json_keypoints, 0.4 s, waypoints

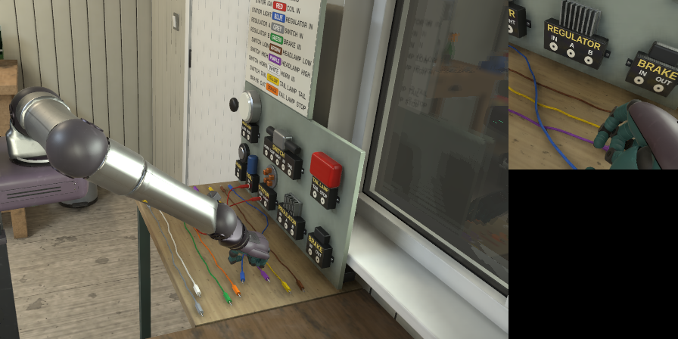R 482 -257 38, 5 37 -93, 100 -8 2, 12, tips 17 28 106, 17 67 108, 6 43 74, -10 40 66, -21 39 59. Base. Camera -78 -1161 742, 49 78 -39, 86 -50 7
{"arm": {"points": [476.2, -301.8, 149.6, 466.5, -255.7, 38.1, 498.0, -258.3, 38.8], "thumb": [17.5, 28.1, 106.1], "index": [17.2, 66.5, 108.3], "middle": [5.8, 43.1, 73.5], "ring": [-9.7, 39.9, 65.9], "little": [-21.3, 38.6, 59.5]}, "base": [0.0, 0.0, 0.000]}

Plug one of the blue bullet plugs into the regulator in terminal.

{"arm": {"points": [465.8, -296.6, 149.6, 465.2, -249.4, 38.0, 497.9, -259.2, 38.9], "thumb": [17.4, 26.1, 106.2], "index": [17.2, 67.6, 107.3], "middle": [5.8, 43.2, 73.7], "ring": [-9.7, 39.9, 66.1], "little": [-20.7, 38.9, 58.7]}, "base": [-0.1, -0.2, 0.000]}
